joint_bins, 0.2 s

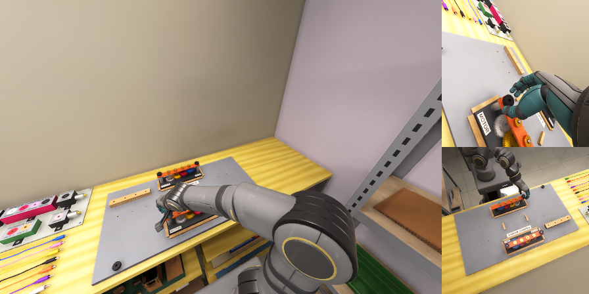R joints -63 -13 -36 132 -23 20 19, 405 170 103, 5 2 -100, 90 42 5, 30, tips 13 18 104, 20 60 106, 6 61 105. Torso joints 508. Base. Camera 20 121 625, 76 -35 -55, -42 -91 0

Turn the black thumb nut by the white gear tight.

128 131 127 129 129 124 127 94 128 128 128 128 128 128 128 128 128 128 128 128 128
